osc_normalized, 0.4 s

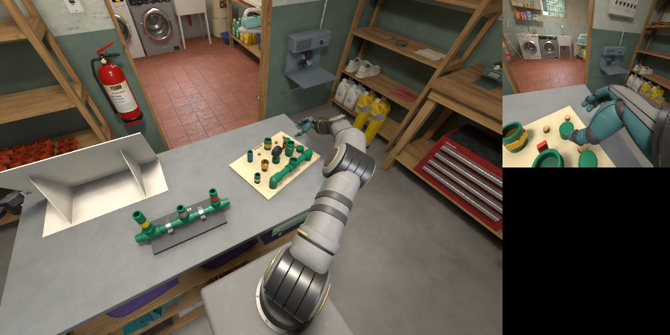R 565 -394 919, 44 47 -76, 74 -67 2, 46, tips 13 10 104, 20 69 106, 5 68 105. Base. Camera 9 122 1512, 58 -30 -75, -46 -89 0

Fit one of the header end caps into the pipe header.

[0.061, 0.028, -0.128, 0.032, -0.007, -0.020, -0.16, 0.000, 0.000, 0.000, 0.000, 0.000, 0.000, 0.000, 0.000, 0.000, 0.000, 0.000, 0.000]
